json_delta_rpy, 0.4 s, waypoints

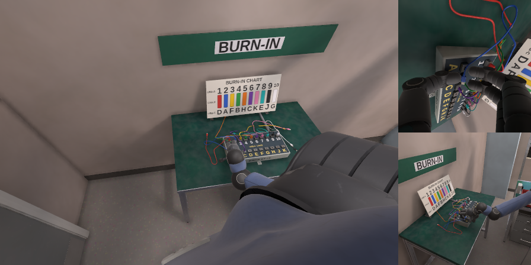R 475 -550 73, 40 -50 -77, 82 -18 55, 13, tips 0 -19 159, 15 17 160, -15 18 160. Base. Head -35 50. Camera 114 -52 953, 53 -36 -77, -57 -82 0

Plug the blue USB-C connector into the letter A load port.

{"arm": {"position": {"x": 0.0, "y": 0.0, "z": -2.0}, "rotation": {"roll": 0.7, "pitch": 2.4, "yaw": -0.9}, "thumb": {"thumb_x": 0.0, "thumb_y": 0.2, "thumb_z": 0.1}, "index": {"index_x": 0.0, "index_y": 0.1, "index_z": 0.1}, "middle": {"middle_x": 0.0, "middle_y": -0.1, "middle_z": 0.3}}, "base": {"forward": 0.3, "left": 0.6, "turn_left": 0.0}, "head": {"pan": 0.1, "tilt": -0.1}}
